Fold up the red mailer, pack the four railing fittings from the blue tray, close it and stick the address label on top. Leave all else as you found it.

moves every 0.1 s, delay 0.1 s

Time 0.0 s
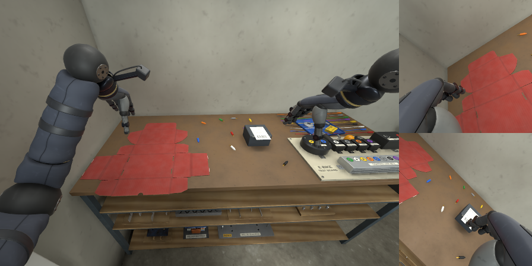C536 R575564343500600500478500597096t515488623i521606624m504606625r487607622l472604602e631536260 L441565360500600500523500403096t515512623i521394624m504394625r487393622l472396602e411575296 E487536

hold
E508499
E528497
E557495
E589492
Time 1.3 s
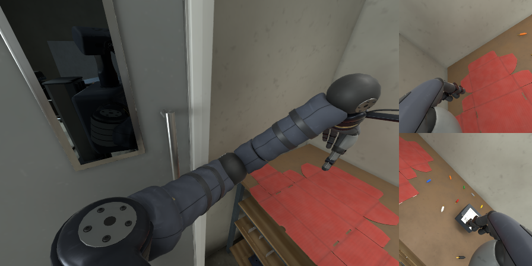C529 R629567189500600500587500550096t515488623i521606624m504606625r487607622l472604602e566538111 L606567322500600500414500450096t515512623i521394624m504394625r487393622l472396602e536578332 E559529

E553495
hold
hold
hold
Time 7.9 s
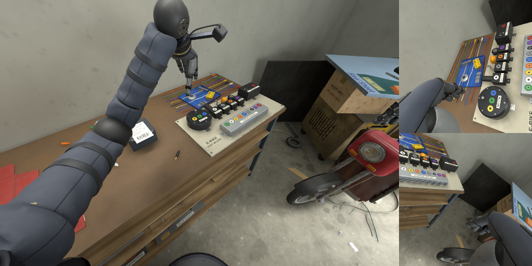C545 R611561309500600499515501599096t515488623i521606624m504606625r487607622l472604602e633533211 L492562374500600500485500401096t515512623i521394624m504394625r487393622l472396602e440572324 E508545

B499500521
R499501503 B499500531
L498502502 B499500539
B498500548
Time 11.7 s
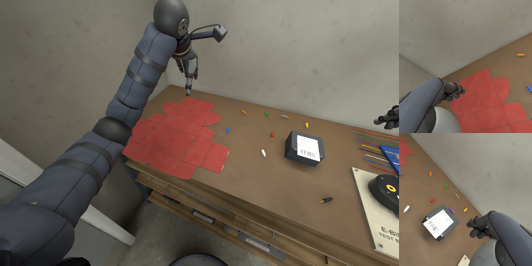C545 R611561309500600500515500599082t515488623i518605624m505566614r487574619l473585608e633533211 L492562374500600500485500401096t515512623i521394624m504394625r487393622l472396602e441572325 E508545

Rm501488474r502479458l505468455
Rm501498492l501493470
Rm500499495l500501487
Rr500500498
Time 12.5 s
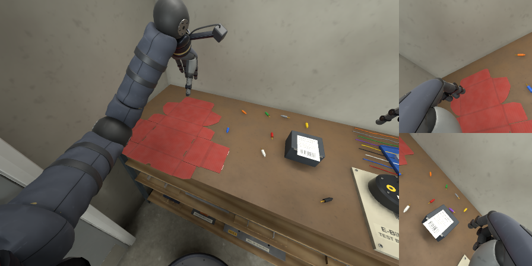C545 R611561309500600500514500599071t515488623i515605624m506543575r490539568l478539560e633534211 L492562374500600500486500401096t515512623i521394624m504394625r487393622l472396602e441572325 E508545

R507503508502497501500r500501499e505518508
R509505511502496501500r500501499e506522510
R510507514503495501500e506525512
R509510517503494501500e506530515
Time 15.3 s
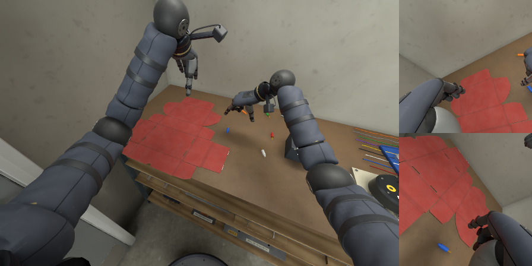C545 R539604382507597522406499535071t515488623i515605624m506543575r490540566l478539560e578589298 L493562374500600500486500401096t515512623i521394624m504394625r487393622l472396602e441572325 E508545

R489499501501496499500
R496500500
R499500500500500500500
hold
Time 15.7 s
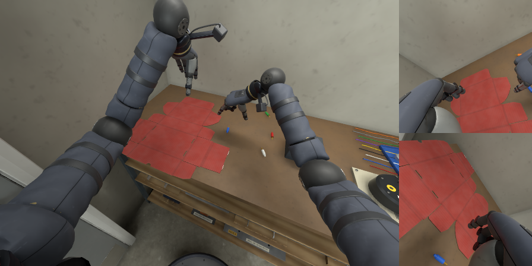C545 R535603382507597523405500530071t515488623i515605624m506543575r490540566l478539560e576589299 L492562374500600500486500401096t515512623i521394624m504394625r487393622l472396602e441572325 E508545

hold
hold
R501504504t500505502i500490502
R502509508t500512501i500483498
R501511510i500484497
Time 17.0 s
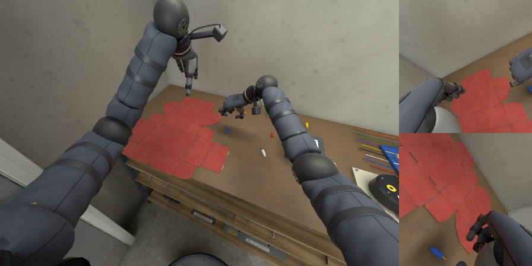C545 R537614392507597523405500530018t517523607i517569608m506543575r490540566l478539560e571585302 L493562374500600500486500401096t515512623i521394624m504394625r487393622l472396602e441572325 E508545

R500512500t500503498i502490496m500500497r500500498l501501498
R500512500t500500499i500500501m500501500r501500500l501500500
R500513500t500503500i499503501m500500501r500500501l500500501
R500513500t501502501r500500501
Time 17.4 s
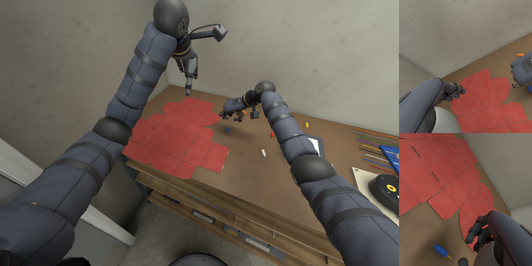C545 R537620392507597523405500530015t517524606i518566608m506544574r490540566l479539559e571587301 L492562374500600500486500401096t515512623i521394624m504394625r487393622l472396602e441572325 E508545

R500511500
R500507499
hold
hold
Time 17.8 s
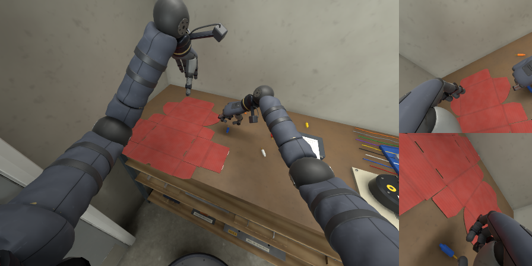C545 R537623392507597523405500530014t518526606i517568608m506543574r490540566l479539560e571588301 L492562374500600500486500401096t515512623i521394624m504394625r487393622l472396602e441572325 E508545

hold
R500510501
R500519501
R500523501
R500520501
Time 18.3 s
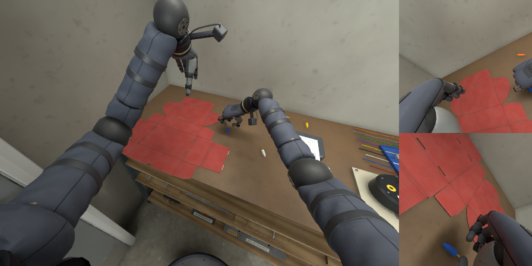C545 R537628393507597523405500530014t518526606i517568608m506543574r490540566l479539560e569590300 L492562374500600500486500401096t515512623i521394624m504394625r487393622l472396602e441572325 E508545

R500517500
R500513499
R500508499
hold
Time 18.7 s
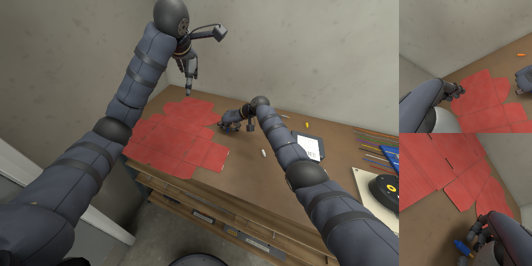C545 R537635393507597523405500530014t518526606i517568608m506543574r490540566l479539560e568591300 L493562374500600500485500401096t515512623i521394624m504394625r487393622l472396602e441572325 E508545

hold
Rt500504500i500496500
Rt500505500i501495500
hold
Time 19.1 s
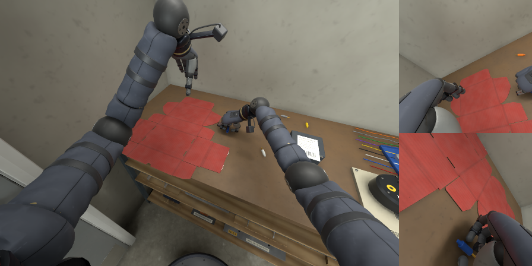C545 R537636393507597523405500530010t518529607i518565608m506543574r490540566l479539560e568591300 L493562374500600500485500401096t515512623i521394624m504394625r487393622l472396602e441572325 E508545

Ri501495500
Rt500501500i500495500
Rt500501500i500495500
Rt500503500i500495500
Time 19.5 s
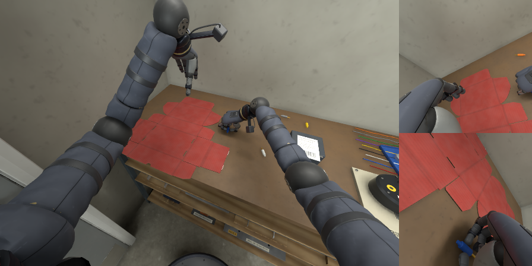C545 R537636393507597523405500530004t518532607i518559608m506543574r490540566l479539560e568591300 L492562374500600500485500401096t515512623i521394624m504394625r487393622l472396602e441572325 E508545

Rt500503500i501495500
Rt500504500i501495500
Rt500500499i500499499
Rt500502498i500497498m500500498r500500498l500500498
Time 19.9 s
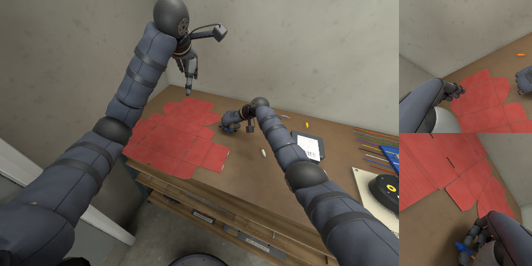C545 R537635393507597523405500530001t517534607i519556609m506543574r490540566l479539560e568591300 L493562374500600500486500401096t515512623i521394624m504394625r487393622l472396602e441572325 E508545

Ri501496497m500500497r500500497l501500497
Rt501504498m500500497r500500497
R500496500i501495498m500500497r500500497l501500497
R500493500m500500497r500500497
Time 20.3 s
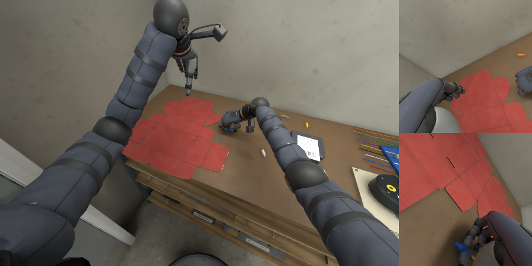C545 R537635393507597523405500530001t518534606i519556608m506543571r490540563l479539557e568591300 L492562374500600500485500401096t515512623i521394624m504394625r487393622l472396602e441572325 E508545

R500491500m500500497r500500497l500500498
R500493500t500504498m500500497r500500497l500500498
R500495500
Rm500500497r500501498l500501498
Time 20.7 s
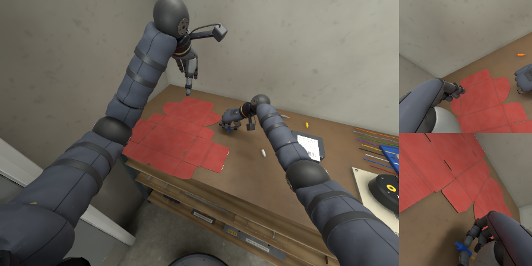C545 R537632393507597523405500530001t518534607i519556609m506543567r490540559l479539554e569590300 L492562374500600500486500401096t515512623i521394624m504394625r487393622l472396602e441572325 E508545

hold
hold
R506500506m500501499r499501499l500501499
R512500512
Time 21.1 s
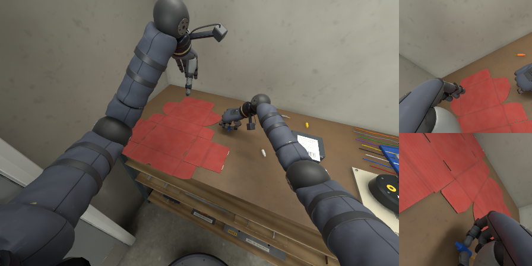C545 R538632394507597523405500530001t518534607i519556609m506544565r490541558l479540553e569589301 L493562374500600500485500401096t515512623i521394624m504394625r487393622l472396602e441572325 E508545

R513500515
R512501513
R510502510
R506504506
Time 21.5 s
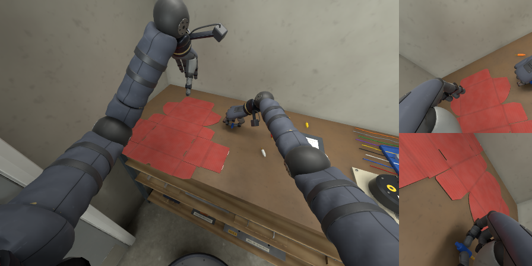C545 R543633399507597523405500530001t518534607i519556609m506544564r490541558l478541552e565578306 L493562374500600500486500401096t515512623i521394624m504394625r487393622l472396602e441572325 E508545

R503507503
R501508501t500503499i500496498r500501500
R500505500t500501499i500499499
Rt500499500i500501500r500499500
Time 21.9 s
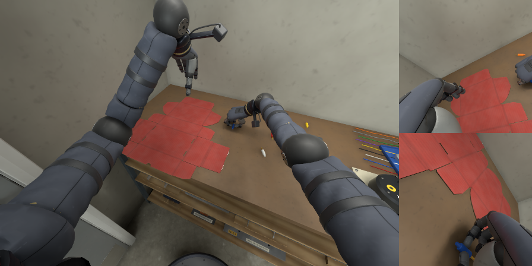C545 R544635400507597523405500530001t518534607i518556609m506544564r490542558l478541552e562573308 L493562374500600500486500401096t515512623i521394624m504394625r487393622l472396602e441572325 E508545

Rt500497500i500502500r500499500
Rt500496501i500504500
Rt500495500i500505500
Rt500493500i499510500m500499504r500500502l500499503
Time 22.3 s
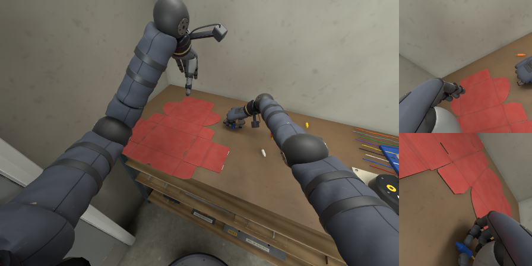C545 R544636400507597523405500530007t518530607i519560608m506544564r490541558l478541552e562573308 L492562374500600500486500401096t515512623i521394624m504394625r487393622l472396602e441572325 E508545

Rt500496500m500500506r500499506
Rm500500506
Ri499501499m500500506r500500504l500500502
R500499500r500500502
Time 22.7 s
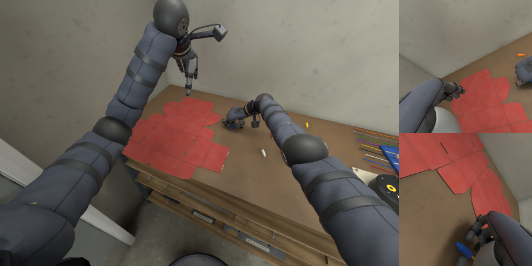C545 R544636400507597523405500530015t518526607i517568608m506544571r490540563l478540555e562573308 L492562374500600500486500401096t515512623i521394624m504394625r487393622l472396602e441572325 E508545

R500494500r500500502l500500502
R500487500t499501499m500500501r500500502
R499478496l501500502
R497470492
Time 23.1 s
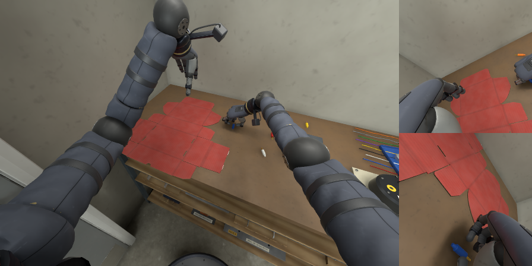C545 R544630399507597523405500530014t517526606i517568608m506543574r490540566l478540557e566578306 L493562374500600500485500401096t515512623i521394624m504394625r487393622l472396602e441572325 E508545

R495467486e522518490
R493466483l500499501
R493476485
R496489493
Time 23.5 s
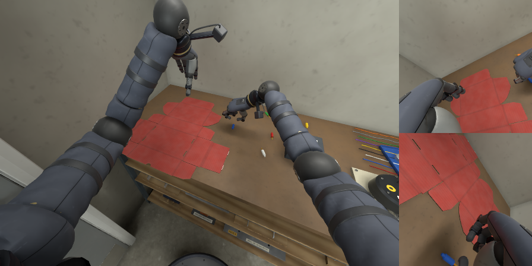C545 R541618393508597523405500531014t517527606i517568608m506543574r490540566l478539559e573585302 L492562374500600500485500401096t515512623i521394624m504394625r487393622l472396602e441572325 E508545

hold
hold
Rl501500501
hold
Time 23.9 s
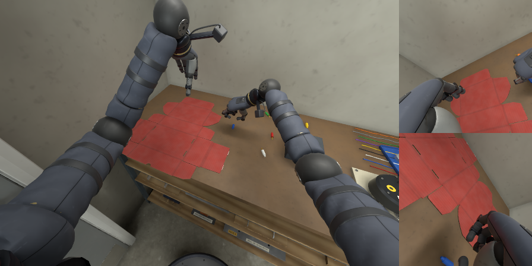C545 R541617393507597523405500530014t517527606i517568608m506543574r490540566l479539560e573585302 L492562374500600500485500401096t515512623i521394624m504394625r487393622l472396602e441572325 E508545

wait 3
Rt500500501i500500501
Rt501496506i499505508m500500507r500499502
Rt501485515i500518516m499507527r500499518l501497507
Rt500473517i501531515m498533546r498514543l500503530
Rt501471511i504530507m499556542r494552552l496530547
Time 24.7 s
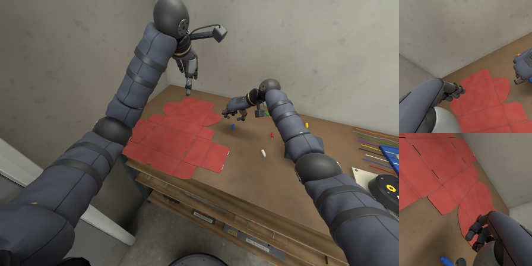C545 R541617393507597523405500530031t518517617i516581621m505545593r490538578l480537565e573585302 L492562374500600500486500401096t515512623i521394624m504394625r487393622l472396602e441572325 E508545

Rt499477502i502514501m500550522r497565535l491558536
Rt498488499i503506499m499529504r500545512l492555514
Rt497494498m499514499r502519499l496534496
Rt498497499r501509498l500516493
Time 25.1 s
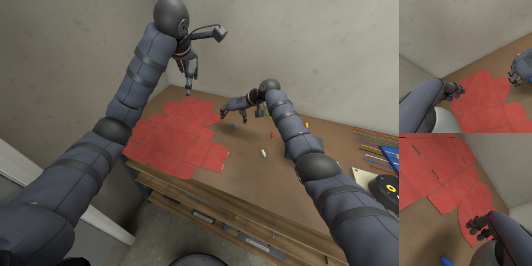C545 R541617393507597523405500530096t516490624i520605625m504600625r487599623l471593608e573585302 L492562374500600500485500401096t515512623i521394624m504394625r487393622l472396602e441572325 E508545

hold
L498501502
L491507511499500499500
L477519526498501497500e491514496
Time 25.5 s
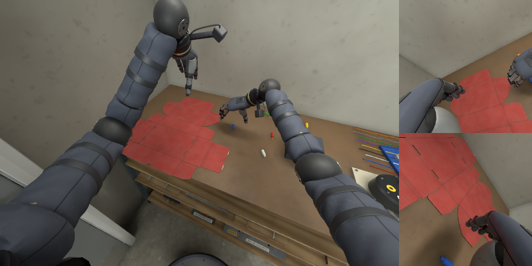C545 R541617393507597523405500530096t515488623i521606624m504606625r487607621l473601604e573585302 L492562375500600500485500401096t515512623i521394624m504394625r487393622l472396602e440573325 E508545

L458535541497501496500e487525492
L438552550497500496500e481533487
L420567551e476536483
L408580544499499500500e474536480
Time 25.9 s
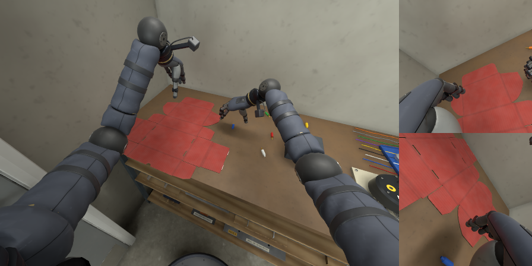C545 R541617393507597523405500530096t515488623i521606624m504606625r487607621l473601604e573585302 L472579393505600495485496401096t515512623i521394624m504394625r487393622l472396602e432585320 E508545

L404584531499498503500e474533478
L410579516499497504500e477528478
L427564505500497505500e482522481
L452542499500498504500e488514487
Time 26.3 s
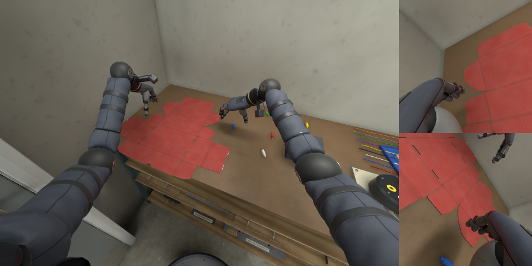C545 R541617393507597523405500530096t515488623i521606624m504606625r487607621l473601604e574585302 L433614404503600492488493401096t515512623i521394624m504394625r487393622l472396602e423596311 E508545

L478519498e495507493
L495505499501500502500
hold
hold
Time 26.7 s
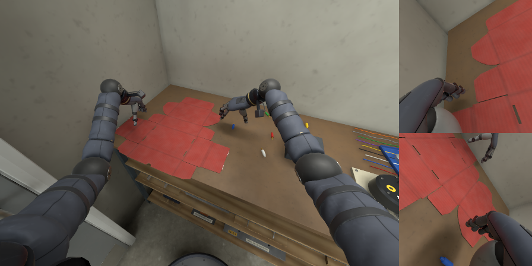C545 R541617393507597523405500530096t515488623i521606624m504606625r487607621l473601604e573585302 L424622404499600493489493401096t515512623i521394624m504394625r487393622l472396602e421599309 E508545

hold
hold
hold
R498501500501502501500 L500499500
R494505500502506503500
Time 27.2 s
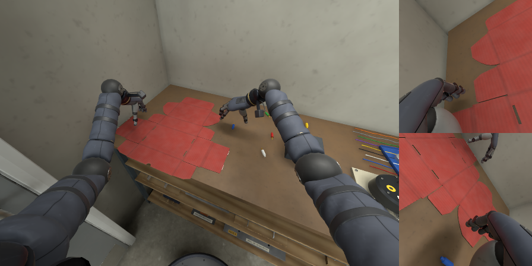C545 R541617393507597523405500531096t515488623i521606624m504606625r487607621l472601604e573585302 L424622404499600493489493401096t515512623i521394624m504394625r487393622l472396602e421599310 E508545

R489509500503511505500
R483511499504514509500
R477510497505516513500e504530481
R474507493506518516500e505533477
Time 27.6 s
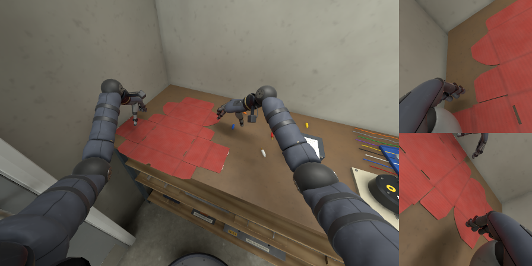C545 R534621393501596527412488546096t515488623i521606624m504606625r487607621l472601604e574596296 L424621404499600493489493401096t515512623i521394624m504394625r487393622l472396602e421599310 E508545

R472503488507517519500e504535473
R471497484507515522500e503534471
R472492481506513522500e502530472
R477490481504510521500e501524475
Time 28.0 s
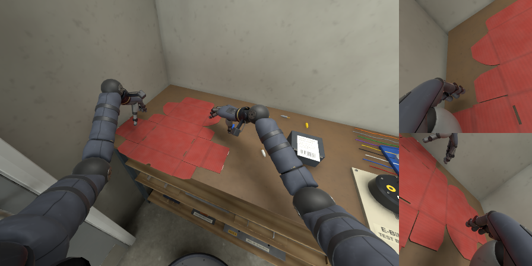C545 R521621388482591538433460563096t515488623i521606624m504606625r487607621l472602604e575610284 L424621404499600493489493401096t515512623i521394624m504394625r487393622l472396602e421599310 E508545

R482490484503506517500e501518480 L500500500
R489492489502503511500e501511487
R495496494501502505500e500505494
R499499498500501502500
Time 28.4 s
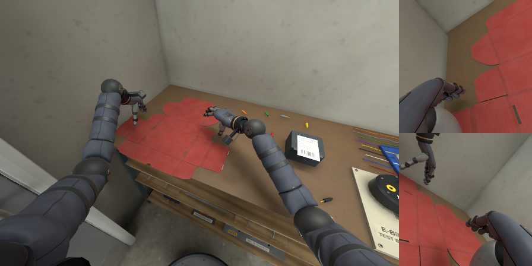C545 R514616382467583544449444566096t515488623i521606624m504606625r487607621l472602604e575615278 L424621404499600493489493401096t515512623i521394624m504394625r487393622l472396602e421598310 E508545

hold
hold
hold
R500500500
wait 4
R499504500t500508502i500497501m500496500r500496500l500497502 L500504499
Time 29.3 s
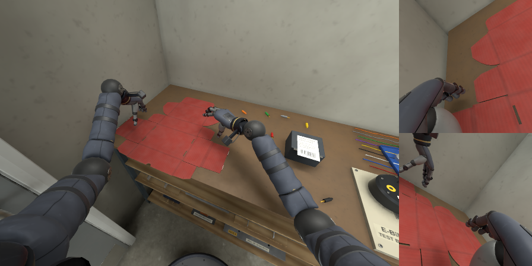C545 R514617382466583544450444566096t515488623i521606624m504606625r487607621l472602603e576615278 L424621404499600493489493401096t515512623i521394624m504394625r487393622l472396602e421599310 E508545

R499508500t500517501i500489501m500487500r500488500l500490505e506498500 L500508499
R499510500500499500500t500515501i500489501m500487500r500488500e509497500 L500510499
R500510500t500505500i500488500m500489500r500488500l500496502e508498500 L500510499
R499511499t500502500i500496500r500495500l500497501 L500512499
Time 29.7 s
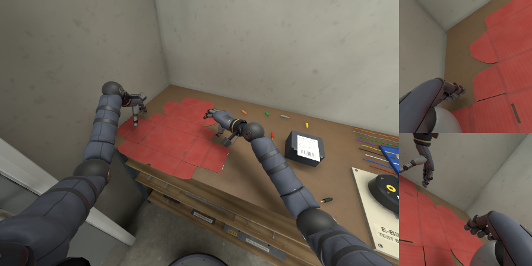C545 R514620382466583544449444566076t515503624i521594626m504594625r487595621l472593608e578615278 L424625404499600493489493401096t515512623i521394624m504394625r487393622l472396602e421600308 E508545

R500512499t500502500i500499500m500500501r500496500 L500513499
R499514500t500507500i500501500m500500501 L500515499
R499514500t500501500i500498500m500499500r500499500 L500515499
R499509500t500503500i500498500 L501509499
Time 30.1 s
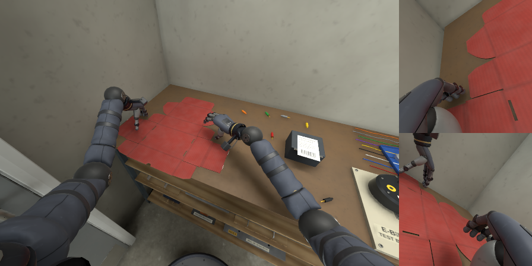C545 R513625382466583544449444566070t515506624i521592626m504591626r488590621l472591608e578616277 L424631404499600493489493401096t515512623i521394624m504394625r487393622l472396602e422602307 E508545

Rt500498500
R500502500t500497500m500499500
hold
R499502500t500496500
R495502498 L501502495
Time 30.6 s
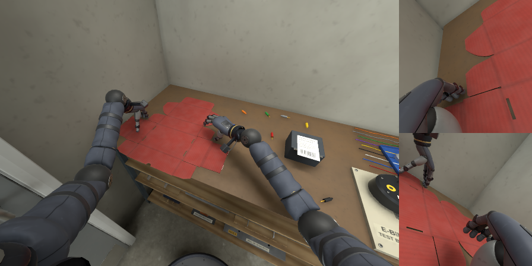C544 R513626382466583544449444566068t515507624i521590626m504589625r488590621l472591608e578616277 L424631404499600494489494401096t515512623i521394624m504394625r487393622l472396602e422603307 E508545

R490503493t500495500 L500501488
R484504480500497500500t502495500 L494501476499501500500
R481504466500493500500 L487501466499502500500
R482503458500491500500t504493500 L484501461499502500500m500502501
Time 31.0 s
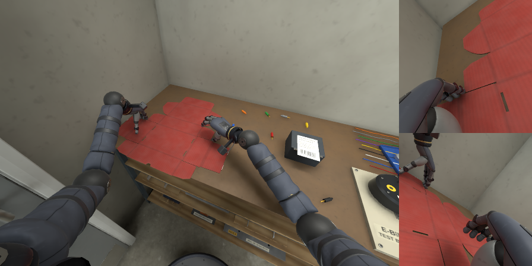C545 R508626376465583544447444564067t512507624i521590626m504589625r488590621l472591608e577618273 L422631396499600494488494401096t515512623i521394624m504392625r487393622l472396602e417609299 E508545

R483503456500491500500t505492500 L486501460499503500500m500503501
R486504456500491500500 L488501461498504500500
R489504455499490501500t505492499 L491501463498504499500
R493504454499490501500 L495501465498505499500m500503501
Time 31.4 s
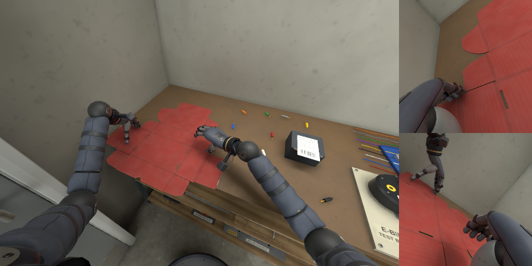C544 R502626358460583539439444556067t513507625i521590626m504589625r488590621l472591608e583622264 L417631380498600494483494402096t515512623i521394624m504392625r487393622l472396602e410616287 E508545

R497504454500491500500t505491499 L500502467499507500500
R502504454500492500500t504491500 L506502470499508500500m501504501
R506504454499493501500 L512501473498508500500
R511504454499494501500t503490499 L520501478498510500500
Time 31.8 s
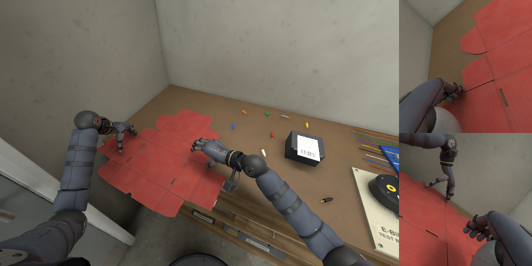C544 R501626339455582534433443548068t516507625i521590626m504589625r488590621l472591608e592622254 L418631367498600495474495404096t515512623i521394624m504393626r487393622l472396602e407620277 E508545

R516504456499495501500t502489499 L526502482498511500500
R520504457500496501500 L531502486499512500500m500502500
R522504459e529488461 L535502489499513500500
R523504461t501488499 L539502492498513500500
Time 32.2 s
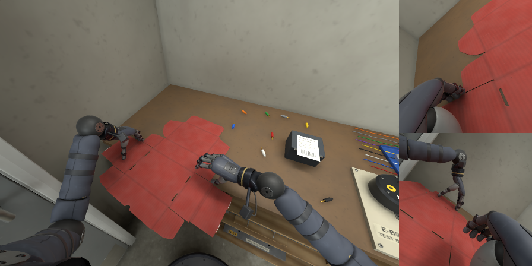C544 R508626321452581532431442543068t516507625i521590626m504589625r488590621l472591608e604618239 L429631360497600495459494409096t515512623i521394624m504395626r487393622l472396602e409622274 E508545

R523503464500500501500t501488499 L541502495498513500500e514503508
R520500471t499501500 L538502497499512500500m501500500e515503508
R518499477500501501500t498507501 L532500498499510500500
R514491488t498508501 L520493503499506500500m501499500
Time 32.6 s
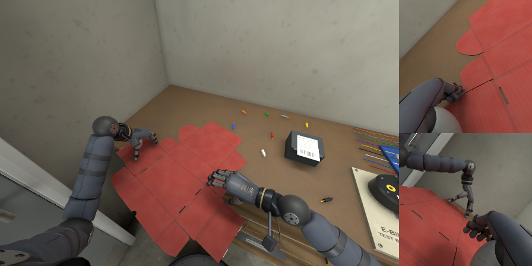C544 R517627306451581532432441543077t517498624i521590626m504589625r488590621l472591608e615609225 L444631358496600495444494417096t515512623i521394624m504396625r487393622l472396602e414623277 E508545

R510481498 L509482508m501499500
R508468502 L503469509m500498500
R507463501 L501462507
R504474500 L500473503
